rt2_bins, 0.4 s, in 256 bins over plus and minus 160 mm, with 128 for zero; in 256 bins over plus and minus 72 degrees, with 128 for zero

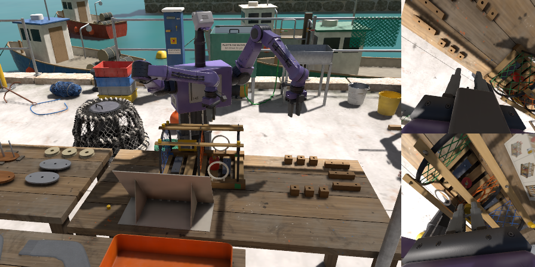R 341 -49 327, 0 -1 -100, 57 -82 1, 17. L 491 350 347, 0 1 -100, -1 -100 -1, 34. Base. Camera 1763 -593 1033, -84 29 -46, 33 94 -2

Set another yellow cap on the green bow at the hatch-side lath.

0 115 202 116 128 128 128 255 128 128 128 128 128 128 163 128 128 128
